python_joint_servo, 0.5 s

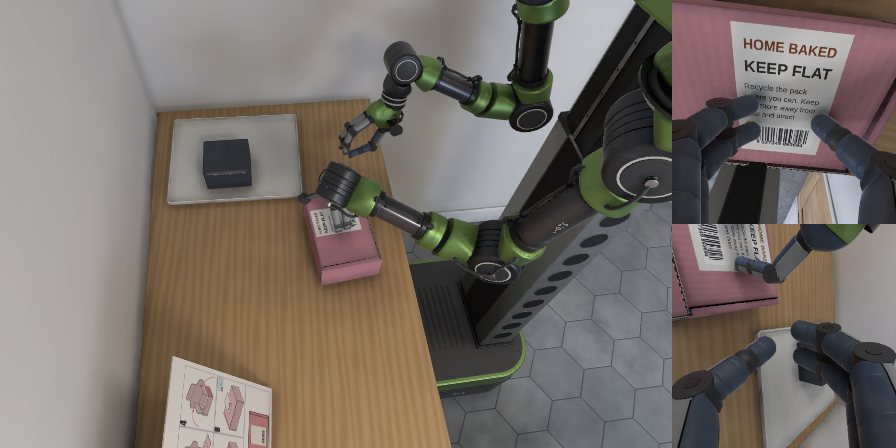R joints 8 -24 140 17 -109 -15, 404 -176 192, 72 33 -61, 64 0 77, 12, tips 0 -15 145, 12 14 147, -12 14 147. L joints -28 9 98 35 -88 131, 446 -50 98, -12 1 -99, 10 -99 -2, 40, tips 0 30 146, 12 -28 147, -12 -26 147. Torso joints 721. Base. Camera 589 595 1123, -11 -52 -85, -99 14 4
right.servo_j([0.134, -0.414, 2.441, 0.288, -1.902, -0.256])
right.gripper.move(0.012)
right.move_thumb(0.000, -0.015, 0.145)
right.move_index(0.012, 0.014, 0.147)
right.move_middle(-0.012, 0.014, 0.147)
left.servo_j([-0.484, 0.159, 1.705, 0.612, -1.539, 2.283])
left.gripper.move(0.040)
left.move_thumb(0.000, 0.030, 0.146)
left.move_index(0.012, -0.028, 0.147)
left.move_middle(-0.012, -0.026, 0.147)
torso.move(0.721)
base.move(0.000, 0.000, 0.000)

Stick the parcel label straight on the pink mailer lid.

right.servo_j([0.139, -0.415, 2.445, 0.284, -1.900, -0.256])
left.servo_j([-0.535, 0.077, 1.791, 0.597, -1.520, 2.331])
left.gripper.move(0.038)
left.move_thumb(0.000, 0.027, 0.145)
left.move_index(0.012, -0.028, 0.148)
